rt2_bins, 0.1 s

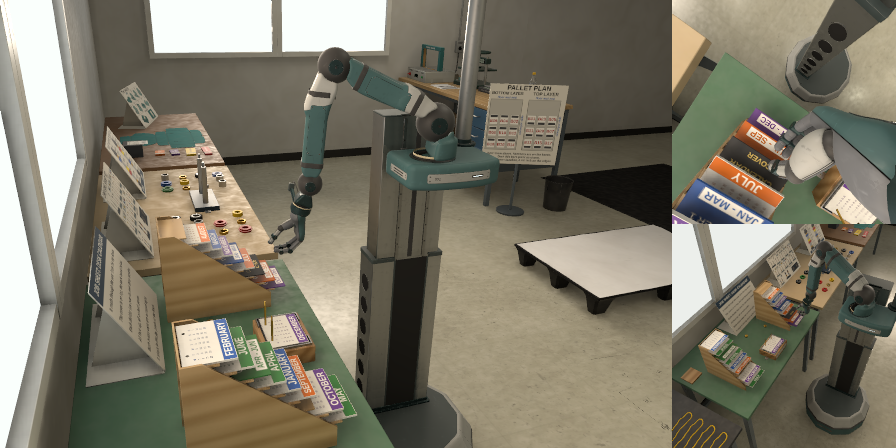R -73 -462 1000, -13 -82 -56, 3 56 -83, 15, tips 15 32 124, 21 62 125, 4 62 125. Base. Camera 1523 -816 1750, -87 30 -38, 32 95 2

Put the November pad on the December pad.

0 127 111 133 131 128 129 216 128 128 128 128 128 128 128 128 128 128 128 128
